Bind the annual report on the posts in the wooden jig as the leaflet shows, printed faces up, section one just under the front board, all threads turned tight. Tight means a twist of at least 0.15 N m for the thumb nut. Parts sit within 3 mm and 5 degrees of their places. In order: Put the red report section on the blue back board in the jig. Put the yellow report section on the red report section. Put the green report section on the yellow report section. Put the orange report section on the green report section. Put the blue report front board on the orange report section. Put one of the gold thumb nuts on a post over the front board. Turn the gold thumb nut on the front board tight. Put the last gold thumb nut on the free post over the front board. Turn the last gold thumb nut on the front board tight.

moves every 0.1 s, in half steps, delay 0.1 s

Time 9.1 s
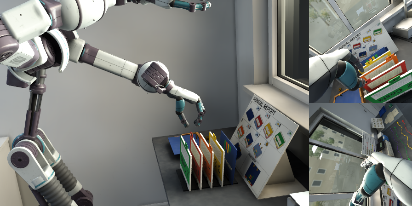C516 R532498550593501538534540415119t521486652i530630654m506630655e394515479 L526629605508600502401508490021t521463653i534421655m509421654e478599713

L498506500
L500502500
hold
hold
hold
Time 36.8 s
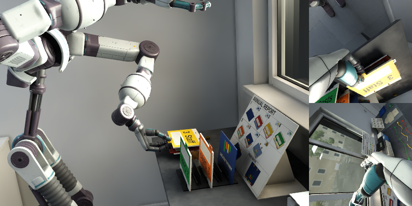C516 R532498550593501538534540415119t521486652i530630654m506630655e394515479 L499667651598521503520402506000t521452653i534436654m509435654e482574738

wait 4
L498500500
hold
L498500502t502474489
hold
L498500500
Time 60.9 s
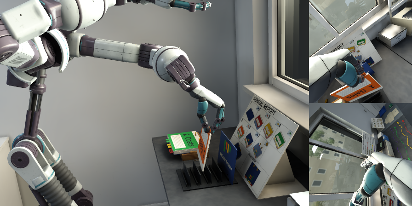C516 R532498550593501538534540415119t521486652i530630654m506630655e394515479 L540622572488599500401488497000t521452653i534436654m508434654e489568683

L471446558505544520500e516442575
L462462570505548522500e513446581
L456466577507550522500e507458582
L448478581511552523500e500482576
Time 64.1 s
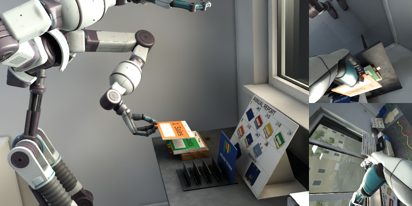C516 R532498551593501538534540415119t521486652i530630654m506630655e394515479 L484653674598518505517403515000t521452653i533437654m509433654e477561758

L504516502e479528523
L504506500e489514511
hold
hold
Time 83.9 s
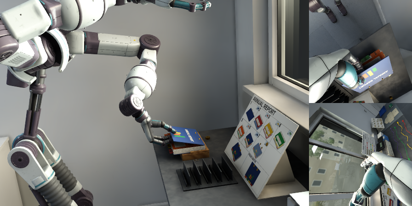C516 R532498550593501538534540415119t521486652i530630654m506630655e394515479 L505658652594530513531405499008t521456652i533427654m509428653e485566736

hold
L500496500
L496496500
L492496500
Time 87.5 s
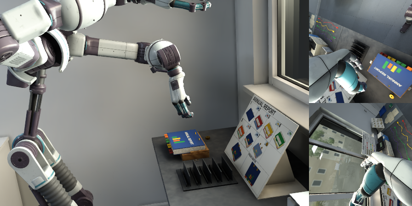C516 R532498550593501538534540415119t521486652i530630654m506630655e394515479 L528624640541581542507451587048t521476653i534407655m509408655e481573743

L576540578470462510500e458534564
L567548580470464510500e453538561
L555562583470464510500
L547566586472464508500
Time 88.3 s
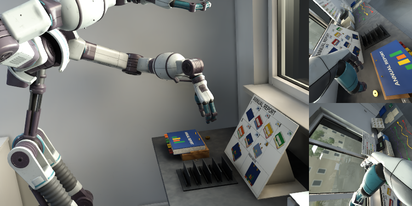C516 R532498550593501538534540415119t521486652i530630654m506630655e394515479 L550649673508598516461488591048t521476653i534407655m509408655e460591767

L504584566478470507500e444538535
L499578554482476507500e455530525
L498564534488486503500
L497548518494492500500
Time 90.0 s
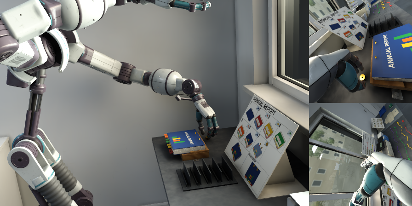C516 R532498550593501538534540415119t521486652i530630654m506630655e394515479 L550675687500600500441500581035t522469653i534414655m509413655e446604773

L500514500t500496500i500507500m500505500
L500508500t500496500i500507500m500505500
Lt500495500i500507500m500505500
Lt500495500i500507500m500505500
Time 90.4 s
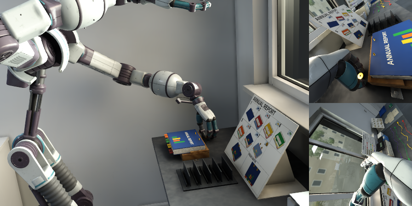C516 R532498550593501538534540415119t521486652i530630654m506630655e394515479 L550678687500600500442500581024t522465654i534422655m509419655e445606772

Lt500495500i500507500m500505500
Lt499500500m500501500
Lt500492497i499504498m500503498
Lt501483495i498507497m499507497
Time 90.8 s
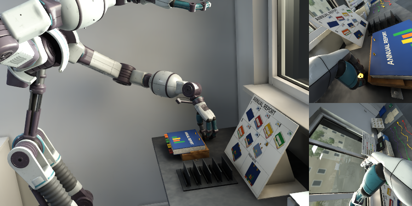C516 R532498550593501538534540415119t521486652i530630654m506630655e394515479 L550678687500600500441500581016t521462654i535429656m509423655e445606772

Lt503480493i498507496m499508496
L502496500t503482495i498508497
L502486498t502482494i498510496m500509496
L502476498500498500500t502482495
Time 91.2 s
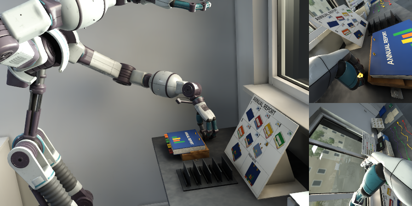C516 R532498550593501538534540415119t521486652i530630654m506630655e394515479 L550678687500600500441500581013t522459653i534428655m509424654e445606772

L502460498500492500500
L504444496500484500500t502481494i497511496
L507430490500474498500t502480493m499510496e503478516
L505426484500466498500e503480512
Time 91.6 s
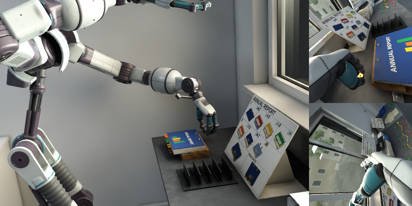C516 R532498550593501538534540415119t521486652i530630654m506630655e394515479 L551670686500600500436500577013t522459653i534429655m509424654e446603774

L499428480500460498500e500490508
L489436479500458500500
L475448475500456500500
L466454472500456500500
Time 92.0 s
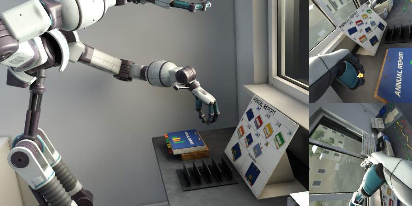C516 R532498550593501538534540415119t521486652i530630654m506630655e394515479 L550654682501600500417501556012t521459653i534428655m509424654e446601776

L454470473500456500500
L450482473500458502500
L450500473500462502500
L457512476502468502500
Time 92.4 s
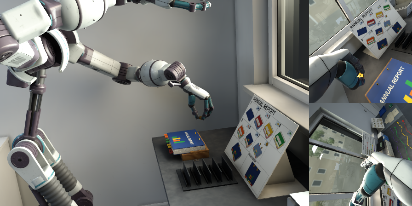C516 R532498550593501538534540415119t521486652i530630654m506630655e394515479 L542647677501600499403502526012t521459653i534428655m509424654e444606774

L467524484502478502500
L479526489502488502500
L490522497502494502500
L496512500
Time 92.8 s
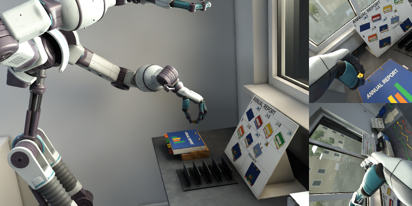C516 R532498550593501538534540415119t521486652i530630654m506630655e394515479 L534651673501600499400501508012t521459653i534428655m509424654e442612770

L498506500e502494502
hold
hold
hold
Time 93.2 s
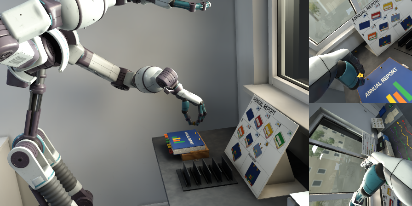C516 R532498550593501538534540415119t521486652i530630654m506630655e394515479 L534652673501600500400501507012t521459653i534428655m509424654e442612770

hold
hold
L500508498
L500518494
L497526490
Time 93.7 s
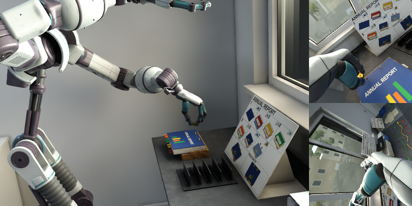C516 R532498550593501538534540415119t521486652i530630654m506630655e394515479 L534653673500600500400500507012t521459653i534428655m509424654e442612769

L497530490
L498528492
L500522494
L502514498
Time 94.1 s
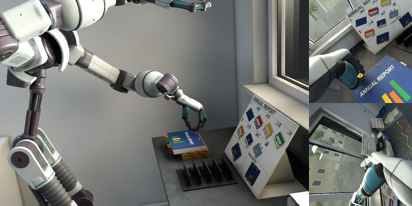C516 R532498550593501538534540415119t521486652i530630654m506630655e394515479 L533659671500600500400500507012t521459653i534428655m509424654e441615767

L502510500
L502508502
L502508502
L500506500
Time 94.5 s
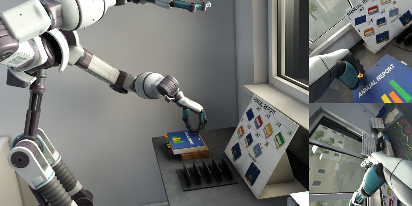C516 R532498550593501538534540415119t521486652i530630654m506630655e394515479 L534662671500600500400500507012t521459653i534428655m509424654e440616767

L500506500
L500506500
L500504500
L500504500
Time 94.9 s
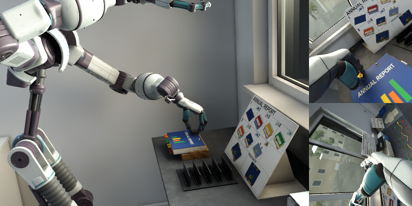C516 R532498550593501538534540415119t521486652i530630654m506630655e394515479 L534663671501600500400501507012t521459653i534429655m509424654e440616767

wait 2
L502504498t501490497i499506498m500505498
L506504496t501500500i500501500m500501500
L508502492t500501500i500499500m500499500
L508502492i500498500
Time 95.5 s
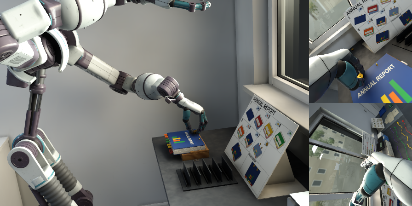C516 R532498551593501538534540415119t521486652i530630654m506630655e394515479 L535663670501600500400501507015t521462653i534429655m508425654e440616766

L507502490i500497500m500498500
L508502492t501498499m500498500
L508500492t502500499i500495500m500495500
L508500492t502504499i500489500m500491500
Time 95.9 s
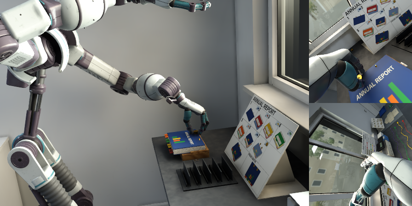C516 R532498550593501538534540415119t521486652i530630654m506630655e394515479 L536663669500600500400500507021t520466653i534426654m509422654e442617765

L510498491t502508499i500486500m500489500
L510500495t501513499i500486500m500488500
L512500507t500509500i500491500
L515500521t500503501i500495500m500497501e503488514
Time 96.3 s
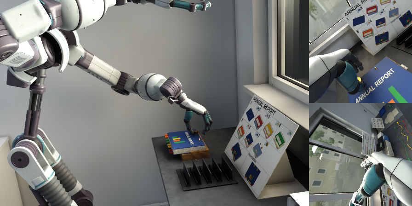C516 R532498550593501538534540415119t521486652i530630654m506630655e394515479 L538663667500600500400500507045t522476652i534411654m509409654e443617763

L518498535
L522500539
L534500530t498495500
L547500515t498492499
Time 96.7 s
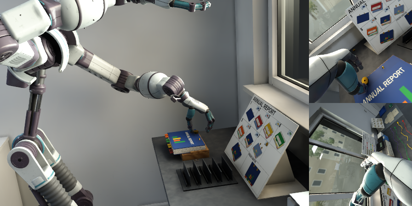C516 R532498550593501538534540415119t521486652i530630654m506630655e394515479 L542663674500600500400500507054t522482654i534408654m509408655e443614766

L551500489t500491499
L542500466
L509500449t501500500e524504465
L477498447t501502500
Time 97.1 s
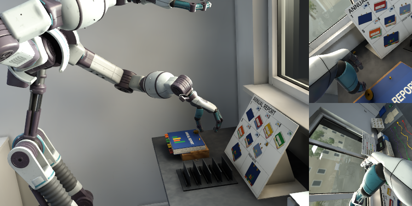C516 R532498550593501537534540415119t521486652i530630654m506630655e394515479 L551663671500600500400500507045t521474653i534408654m509408655e448614761

L456498468
L448500497
L457502522
L474500538
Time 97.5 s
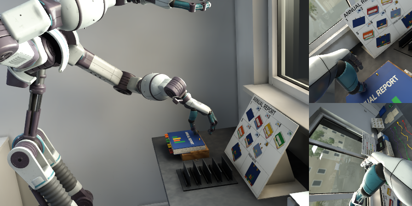C516 R532498550593501538534540415119t521486652i530630654m506630655e394515479 L542663666501600500400501507047t522475653i534408654m509408655e447616760

L496502542t497501501
L516502543
L536500532t494498500e509482512
L549500517t495494499
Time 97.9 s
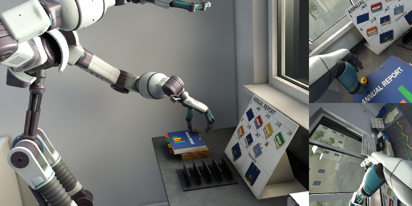C516 R532498550593501538534540415119t521486652i530630654m506630655e394515479 L541663674500600500400500507054t522482654i534408654m509408655e442615766

L554500493t498492499
L544500467t502493499
L511498449t502498500
L479498447t503500500
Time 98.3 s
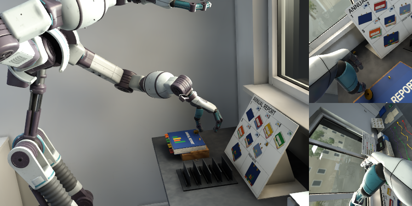C516 R532498551593501537534540415119t521486652i530630654m506630655e394514479 L551663671500600500400500507047t519475653i534408654m509408655e448613761

L456500468t502501500e492510498
L450500497t501501500
L457500522
L474500538
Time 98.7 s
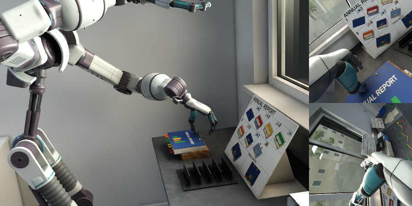C516 R532498550593501538534540415119t521486652i530630654m506630655e394515479 L542663666501600500400501507047t521476653i534408654m509408655e447616760

L496500542
L516502541
L536500532t496498500
L549500519t496494500
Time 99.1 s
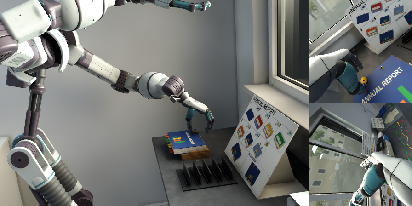C516 R532498550593501538534540415119t521486652i530630654m506630655e394515479 L541663674501600500400500507054t523483654i534408654m509408655e442615766

L554500493t499491499e531490476
L546500467t501491499e536494464
L513498449t502497500
L479500445t502501500
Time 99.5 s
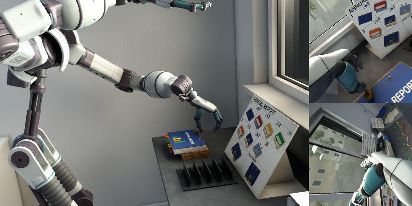C516 R532498551593501537534540415119t521486652i530630654m506630655e394514479 L551663671500600500400500507046t520474653i534408654m509408655e448613762

L456500466
L450498497
L457500524
L474500538
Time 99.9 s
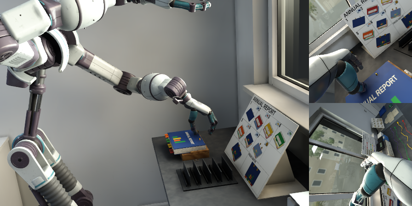C516 R532498550593501538534540415119t521486652i530630654m506630655e394515479 L542663666501600500400501507048t522476653i534408654m509408655e447616760

L496502542e484486535
L516502541t496500500
L536500532
L549500519t496493500
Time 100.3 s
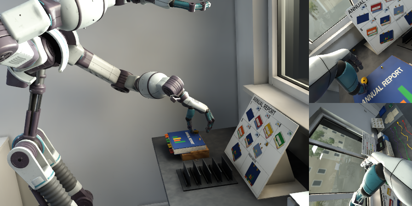C516 R532498550593501538534540415119t521486652i530630654m506630655e394515479 L541663674501600500400501507055t522483653i534408654m509408655e443614766

L554500493t499491500
L544500465t501492500
L511500447t502498500
L479498447t502501500e511510475
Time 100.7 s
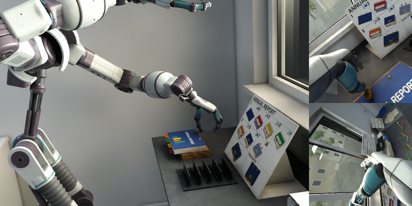C516 R532498551593501537534540415119t521486652i530630654m506630655e394514479 L551663671500600500400500507046t520474653i534408654m509408655e448614761

L456498468e494508498
L450498497
L459502522t500501500
L476502537
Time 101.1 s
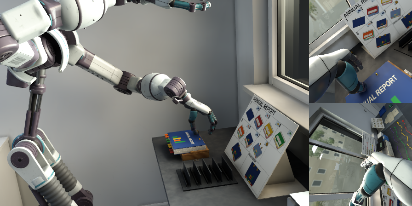C516 R532498550593501538534540415119t521486652i530630654m506630655e394515479 L541663666501600500400501507048t521476653i534408654m509408655e447616760

L496500542
L514500543
L536500532t496497499
L549500517t496494499e520484495
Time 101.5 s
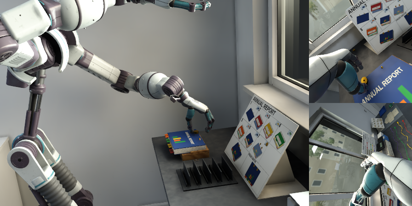C516 R532498550593501538534540415119t521486652i530630654m506630655e394515479 L541663674501600500400501507054t523482654i534408654m509408655e442615766

L550500495t498491499
L541498476t501492499
L525500475t502497500
L513498487t502501500
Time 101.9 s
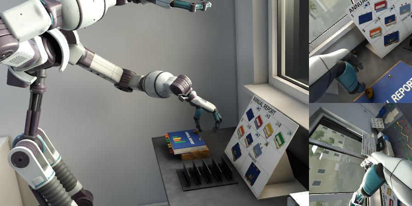C516 R532498550593501537534540415119t521486652i530630654m506630655e394514479 L550663672500600500400500507046t520474653i534408654m509408655e447613762

hold
L502500500
hold
hold
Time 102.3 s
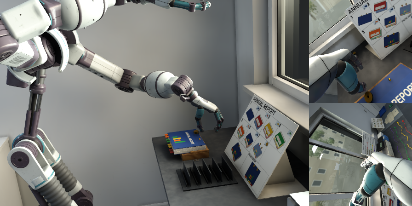C516 R532498551593501538534540415119t521486652i530630654m506630655e394515479 L551663671500600500400500507048t521476653i534408654m509408655e449613760

L485500475
L469500456
L456500466
L452500495
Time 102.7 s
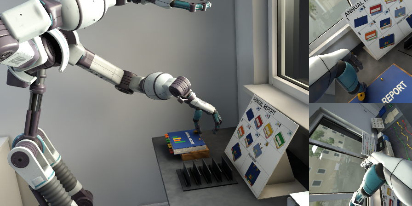C516 R532498550593501538534540415119t521486652i530630654m506630655e394515479 L547663666501600500400501507048t521476653i534408654m509408655e449615758

L457500522e476498533
L474500538e478490539
L496500542
L516502543t496500500
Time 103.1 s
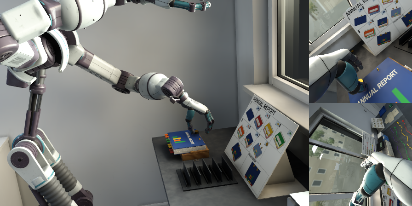C516 R532498550593501538534540415119t521486652i530630654m506630655e394515479 L539663670501600500400501507049t525477653i534408654m509408655e444615764

L536502534t495497500
L549500519t495493500
L554500491t498492500
L544500467t501493500
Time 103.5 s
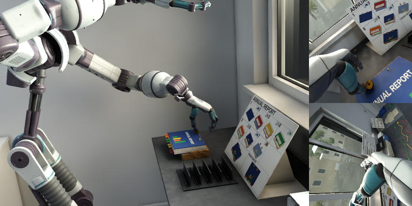C516 R532498551593501538534540415119t521486652i530630654m506630655e394515479 L547663676500600500400500507050t519478653i534408654m509408655e444613766

L511500449t502499500e526504464
L479498445t502501500
L456498468
L450498497
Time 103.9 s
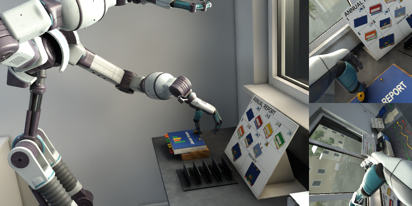C516 R532498550593501538534541415119t521486652i530630654m506630655e394515479 L547663665500600500400500507047t521475653i534408654m509408655e449614758

L459500522
L474502538
L496502542
L516502543
